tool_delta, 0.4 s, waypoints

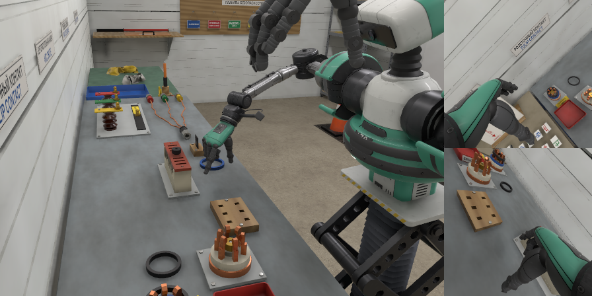R 2 512 1078, -1 100 0, -68 -1 -73, 71, tips 15 -12 123, 15 104 124, 7 43 74, -10 40 66, -21 39 59. L 100 65 430, 0 100 1, 99 0 12, 96, tips 15 12 123, 21 -106 124, 4 -106 125, -13 -107 122, -28 -104 102. Base. Camera 591, 1 39 92, 100 -2 0

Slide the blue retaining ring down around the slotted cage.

R373394529500500499499t500500500i500502500m500500500r500500499l500500500 L500500500 B500500500
